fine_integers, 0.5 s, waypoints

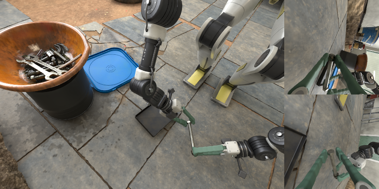R 394 11 90, -33 75 -58, -36 47 81, 31. L 499 109 88, 56 -72 -41, 25 -33 91, 23. Camera 792 -37 747, -47 -29 -83, -62 78 8
39361,1139,8979,7340,-25847,-13778,3052,49900,10941,8812,19134,6503,4335,2252

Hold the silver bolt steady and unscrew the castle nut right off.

39348,1377,8844,7343,-25848,-13778,3048,49892,10944,8873,19105,6534,4290,0
